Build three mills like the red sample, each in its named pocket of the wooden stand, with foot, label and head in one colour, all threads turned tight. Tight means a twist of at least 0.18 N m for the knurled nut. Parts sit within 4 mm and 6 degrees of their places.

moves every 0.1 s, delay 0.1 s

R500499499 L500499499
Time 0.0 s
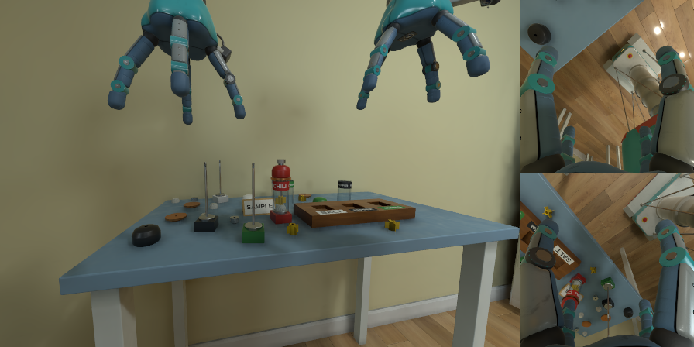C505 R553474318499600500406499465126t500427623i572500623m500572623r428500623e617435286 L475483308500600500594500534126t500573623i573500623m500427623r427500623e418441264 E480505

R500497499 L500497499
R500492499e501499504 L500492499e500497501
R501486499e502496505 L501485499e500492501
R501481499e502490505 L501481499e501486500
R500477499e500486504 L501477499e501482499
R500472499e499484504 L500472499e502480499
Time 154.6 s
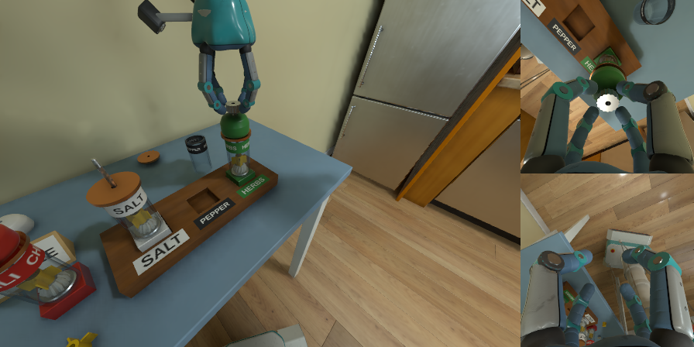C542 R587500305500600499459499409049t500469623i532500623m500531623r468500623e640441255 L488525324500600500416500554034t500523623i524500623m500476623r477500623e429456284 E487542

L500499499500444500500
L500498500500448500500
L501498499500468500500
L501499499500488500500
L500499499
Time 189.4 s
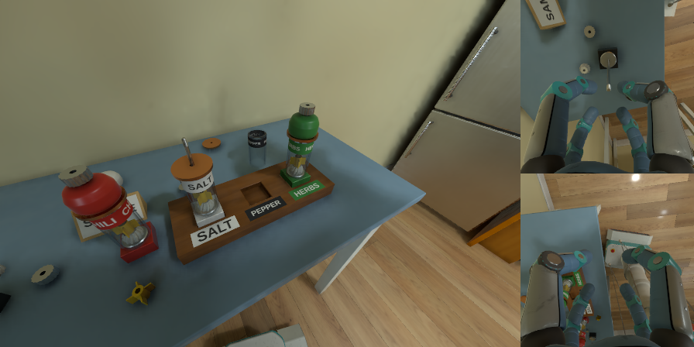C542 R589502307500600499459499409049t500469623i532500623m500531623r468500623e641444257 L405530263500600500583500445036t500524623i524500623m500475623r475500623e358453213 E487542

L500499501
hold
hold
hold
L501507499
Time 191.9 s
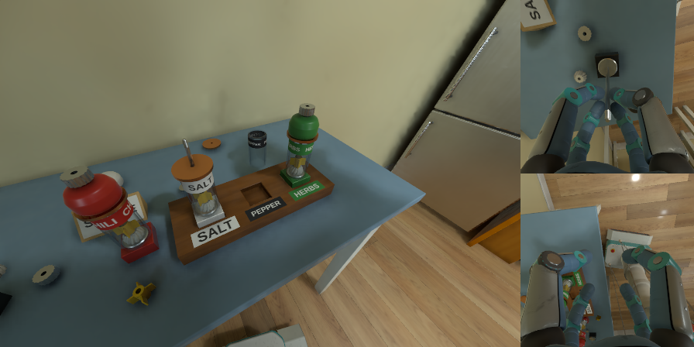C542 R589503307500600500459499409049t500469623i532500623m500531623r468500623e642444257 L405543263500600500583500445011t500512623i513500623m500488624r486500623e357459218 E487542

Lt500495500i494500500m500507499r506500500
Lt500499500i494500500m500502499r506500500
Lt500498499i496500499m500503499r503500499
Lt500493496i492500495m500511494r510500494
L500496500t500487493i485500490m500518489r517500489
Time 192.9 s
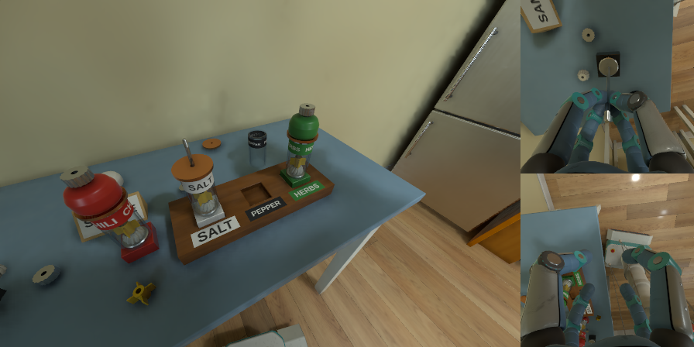C542 R589503307500600500459499409049t500469623i532500623m500531623r468500623e642444257 L406538265500600500583500445000t500507623i506500623m500493624r493500623e357457218 E487542

L515467525500498500500
L518466531500498500500
L521467536500498500500
L524470539500498500500e516494543
L526473540500498500500e520492544
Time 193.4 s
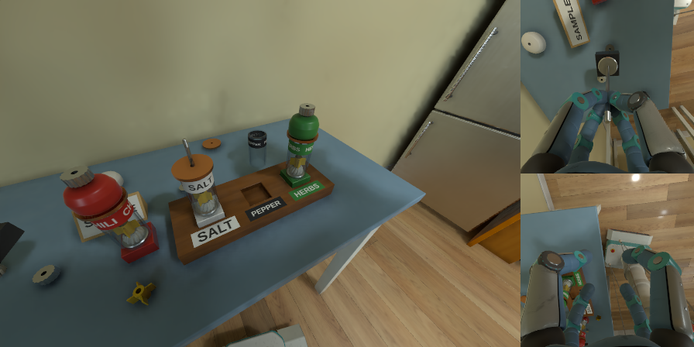C542 R589503307500600500459499409049t500469623i532500623m500531623r468500623e642444257 L415521279500600500585500447000t500507623i506500623m500493624r493500623e361454232 E487542

L527474540500498500500
L530475538500498500500
L532475536500498500500
L535475533
R501499499 L538475529501498499500
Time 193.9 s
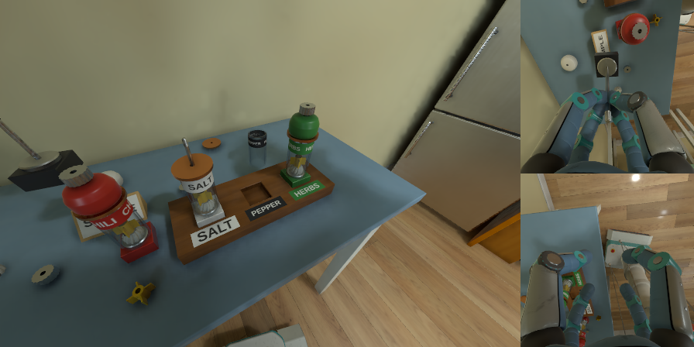C542 R589502307500600500459500409049t500469623i532500623m500531623r468500623e642444257 L429509298499600499586500450000t500507623i506500623m500493624r493500623e374450255 E487542

L541474524501498499500
L543474519501498500500
L545475515500498500500e539485524
L547475511500498500500
L549477506i483500489
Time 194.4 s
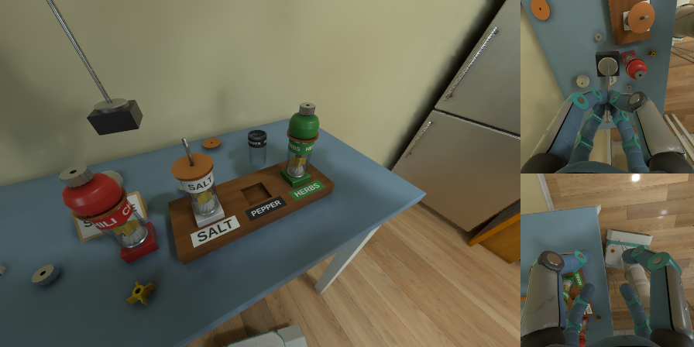C542 R590503307500600500459499409049t500469623i532500623m500531623r468500623e642444256 L453494313500600500588500453000t500507623i506500623m500493624r493500623e393444270 E487542

L551482502501498500500
L550490500
L549498498500498500500
L545508497
L540519497500498499500
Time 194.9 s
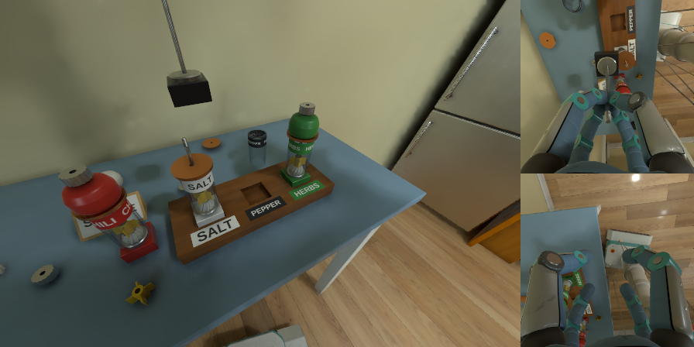C542 R590502307500600500459499409049t500469623i532500623m500531623r468500623e642444256 L477487314499600500590501456000t500507623i506500623m500493624r493500623e416440279 E487542

L533530498
L527539498501498500500
L520545498501498500500
L514547498500498500500
L508544498500498500500
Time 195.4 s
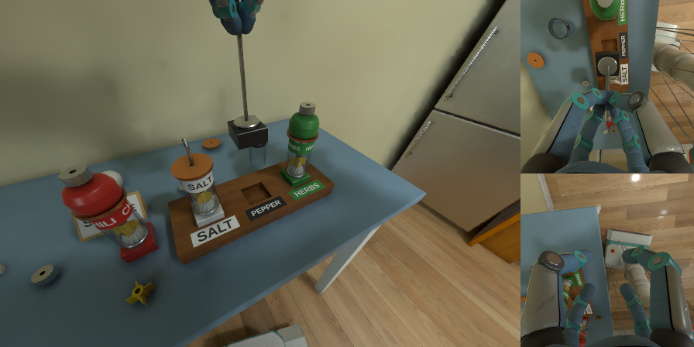C542 R590502307500600500459499409049t500469623i532500623m500532623r468500623e642444256 L496503313499600500591501459000t500507623i506500623m500493624r493500623e430448284 E487542

L505539499
L503532499500499499500
L502524499
L501515499i484500490m499521485r520500487
L500508499
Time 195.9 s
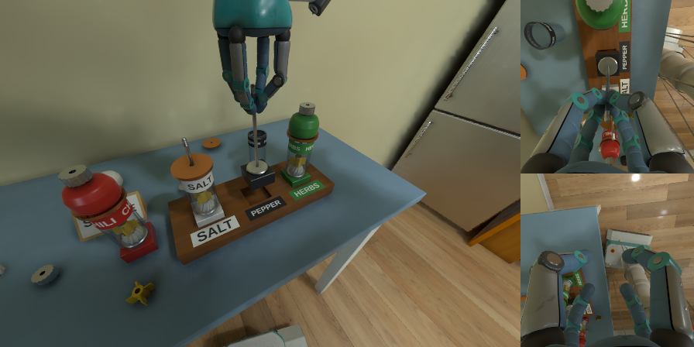C542 R589502307500600499459499409049t500469623i532500623m500531623r468500623e642444256 L499526313500600499592500462000t500507623i506500623m500493624r493500623e433460286 E487542

hold
hold
hold
L500499499
L500500499
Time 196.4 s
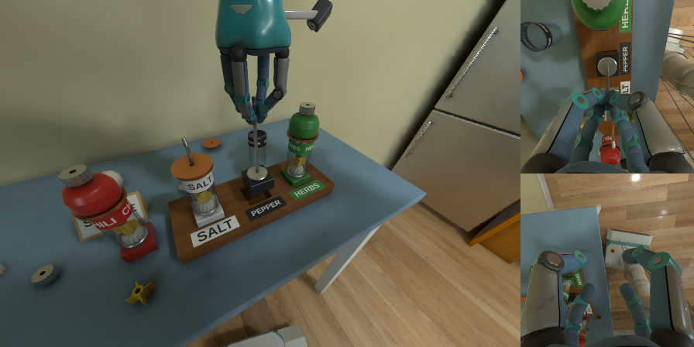C542 R590502307500600499459499409049t500469623i532500623m500531623r468500623e642444256 L499528313500600500592500462000t500507623i506500623m500494623r493500623e433461286 E487542

L499502499500499500500
L499503499500498500500
L499503499500498500500m499521486
L499503499500498500500m499521486
L499503499500498500500m499521485r520500486
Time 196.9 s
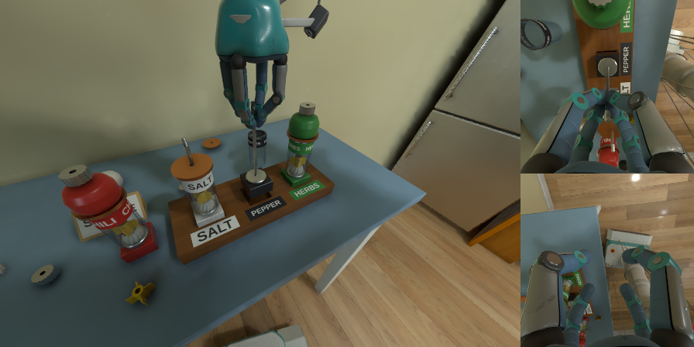C542 R590502307500600499459499409049t500469623i532500623m500531623r468500623e642444256 L499530312500600500593500464000t500507623i506500623m500494623r493500623e432462286 E487542

L499503499m499521485
L499502499m499521485
L500501499m499521485
Lm499521485
Lm499521485
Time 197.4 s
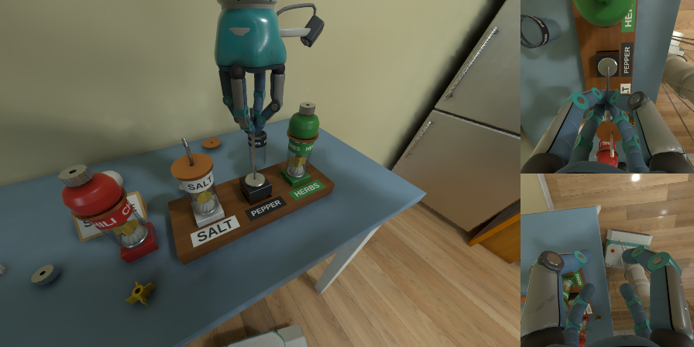C542 R590502307500600499459499409049t500469623i532500623m500531623r468500623e642444256 L498532312500600499594500465000t500507623i506500623m500494623r493500623e432463286 E487542

Lm499521485
Lm499521485
Lm499521485
L500499499m499521485
L500501499m499521485
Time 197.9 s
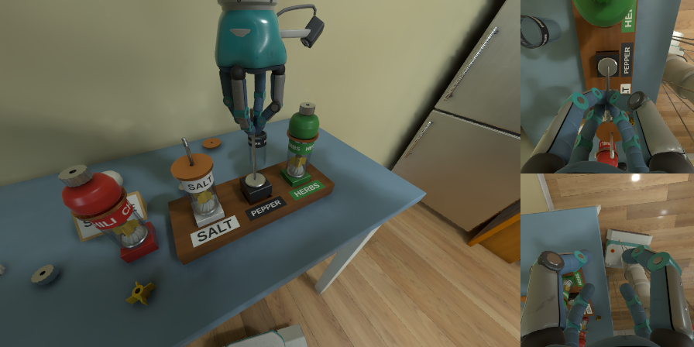C542 R590502307500600499459499409049t500469623i532500623m500531623r468500623e642444256 L499533312500600499594500465000t500507623i506500623m500494623r493500623e432463286 E487542

L499502499m499521485
L500503499m499521485
L500504499m499521485
L500505499m499521485
L500504499m499521485
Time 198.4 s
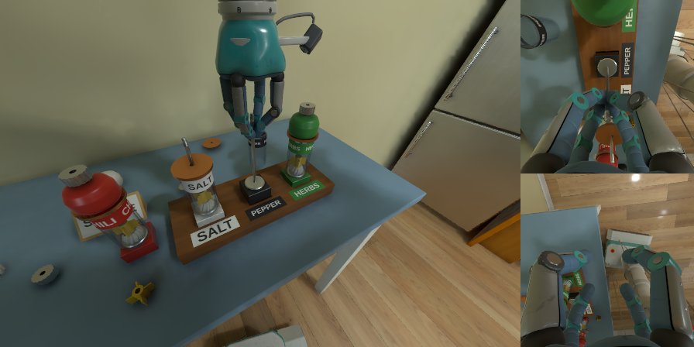C542 R590502307500600499459499409049t500469623i532500623m500531623r468500623e642444256 L498535312500600499594500465000t500507623i506500623m500494623r493500623e432465286 E487542

L500503499m499521485
L500501500m499521485
L500501499m499521485
Lm499521485
Lm499521485
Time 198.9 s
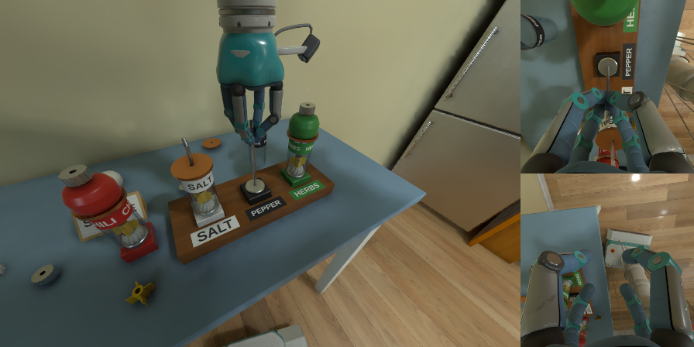C542 R590502307500600499459499409049t500469623i532500623m500531623r468500623e642444256 L498537312500600500594500465000t500507623i506500623m500494623r493500623e432466286 E487542

Li484500490m499521486
Lm499521485
Lt500490494i488500493m499517490r515500491
Lt500496498i496500498m500506497r505500497
Lt500501500i501500500m500499500r499500500
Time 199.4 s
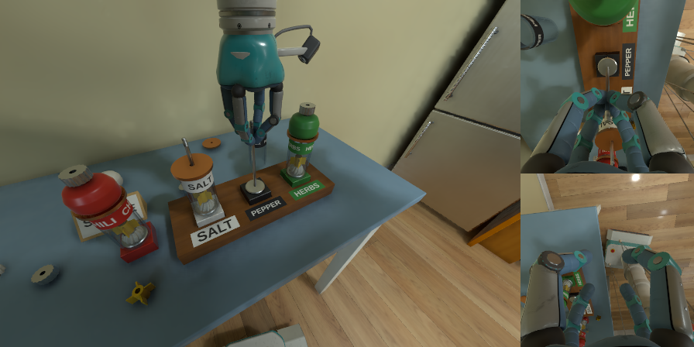C542 R590502307500600499459499409049t500469623i532500623m500531623r468500623e642444256 L498537312500600500594500465000t500507623i507500623m500494623r493500623e432466286 E487542

L500499500t500502500i502500500m500498500r498500500
Lt500503500i503500500m500497500r497500500
Lt500504499i504500499m500496499r496500499
L500498499t500512500i512500500m500488500r488500500
L500491499501499501500t500519499i519500500m500481500r482500500
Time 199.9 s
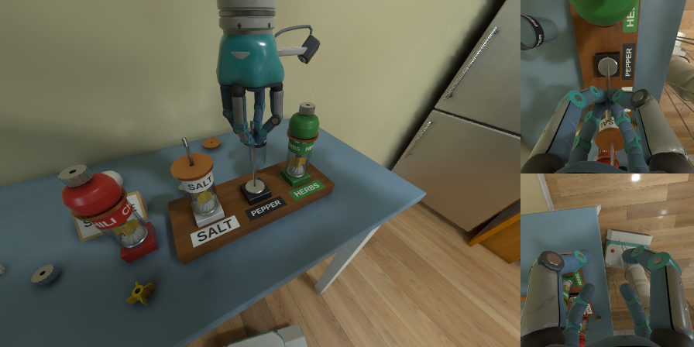C542 R590502307500600499459499409049t500469623i532500623m500531623r468500623e642444256 L498537312500600500594500465007t500511623i510500623m500490623r490500623e432466286 E487542

L500481499501498500500t500516500m500483500
L500468499500495500500t500509500e499479499
L496459498500491500500
L484457494500488500500
L470463489500487500500
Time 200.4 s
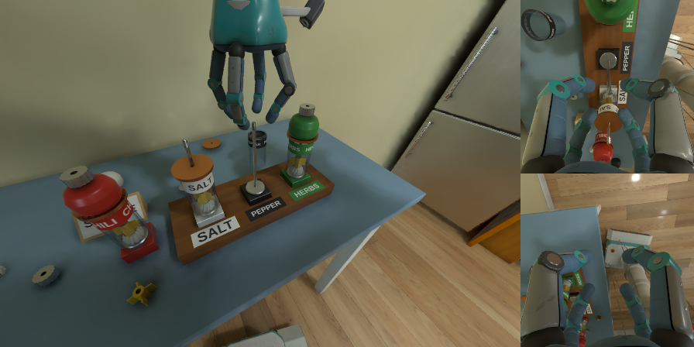C542 R590503307500600500459499409049t500469623i532500623m500531623r468500623e642444256 L498525312500600500596500473043t500529623i528500623m500472623r472500623e431458286 E487542

L457475485500487500500
L451487482499487500500
L448497481499487500500
L448502481500487500500
L448506481500486501500
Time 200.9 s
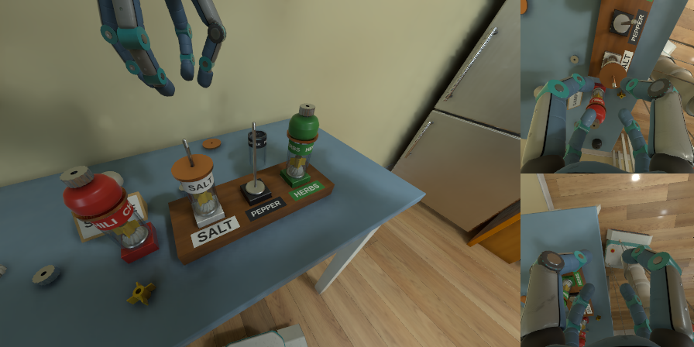C542 R590503307500600499459499409049t500469623i532500623m500532623r468500623e642444257 L475515305500600500600500497044t500529623i529500623m500471623r472500623e408450279 E487542

L448508481499486501500e455498473
L449510482500487500500e458499470
L449512482500487500500
L450513482500487500500
L450514482500487501500
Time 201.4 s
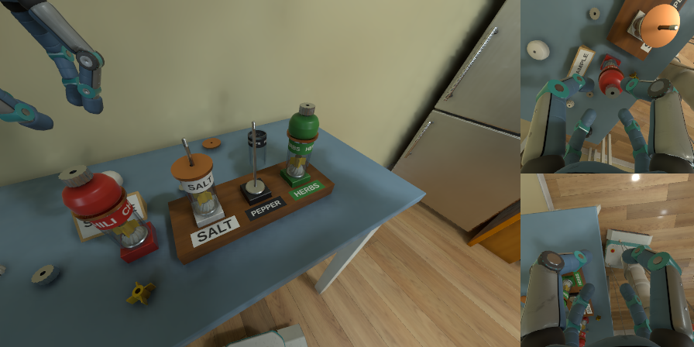C542 R590503307500600499459499409049t500469623i532500623m500531623r468500623e642444256 L447519295500600500598500522044t500529623i529500623m500471623r472500623e383449264 E487542

L451516482499487501500
L451518482499487500500
L452521483500487500500
L453524483500486500500e480506463
L456528484500486501500e484506467
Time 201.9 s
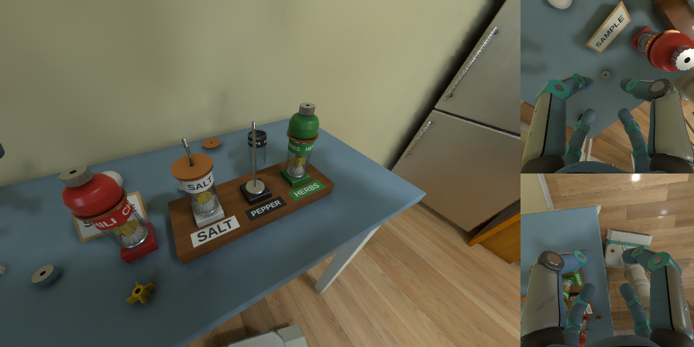C542 R589502307500600499459499409049t500469623i532500623m500531623r468500623e642444256 L420529287500600500589500545044t500529623i529500623m500471623r472500623e366453243 E487542

L459531485500487501500e487509471
L463536487500487500500e491512479
L468541489500487500500
L476544491500487501500
L484543494500488501500
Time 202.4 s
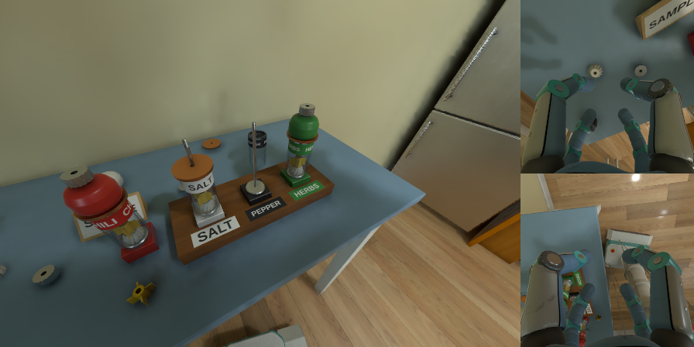C542 R589503307500600500459499409049t500469623i532500623m500531623r468500623e642444257 L399549280500600500575500566044t500529623i529500623m500471623r472500623e360459230 E487542

L491534497500491500500
L496523498501495500500
L500511499501497500500
hold
hold
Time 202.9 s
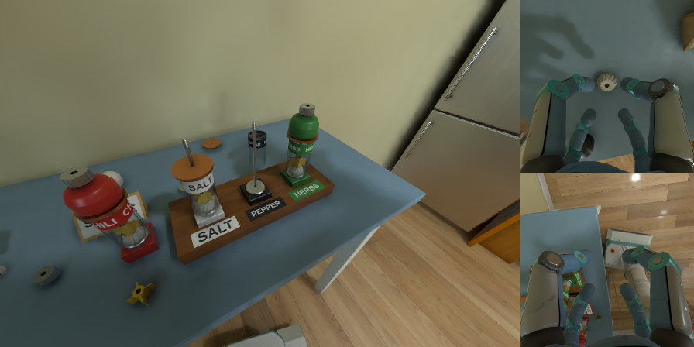C542 R590503307500600499459499409049t500469623i532500623m500532623r468500623e642444256 L394565278500600500565500576044t500529623i529500623m500471623r472500623e359467231 E487542

hold
L499505499
L499513499
L499520499
L499522499
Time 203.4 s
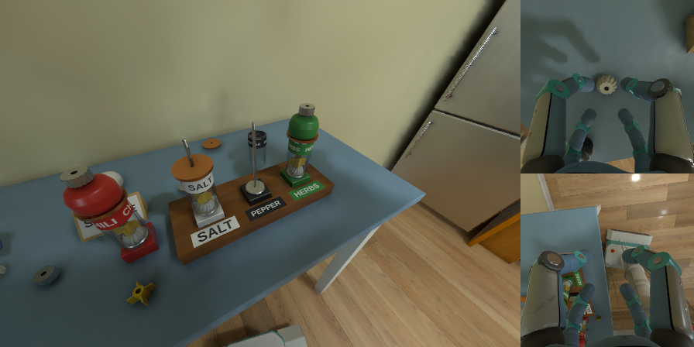C542 R590503307500600500459499409049t500469623i532500623m500531623r468500623e642444257 L394568278500600500564500577044t500529623i529500623m500471623r472500623e359469232 E487542

L500518499
L500511499
L500505499
hold
hold
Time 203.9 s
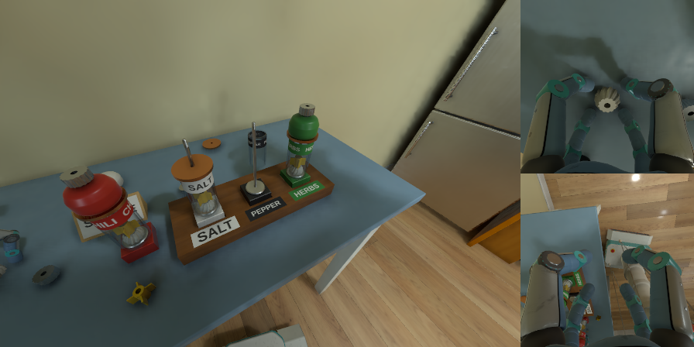C542 R590503307500600500459499409049t500469623i532500623m500531623r468500623e642444257 L394576278500600500564500577044t500529623i529500623m500471623r472500623e360475234 E487542

hold
L500500500t500491500i492500500m500508500r508500500
L500500500500501500500t500488500i488500500m500512500r512500500e502499505
Lt500488500i488500500m500512500r512500500
L500501499500500500500i493500500r507500500
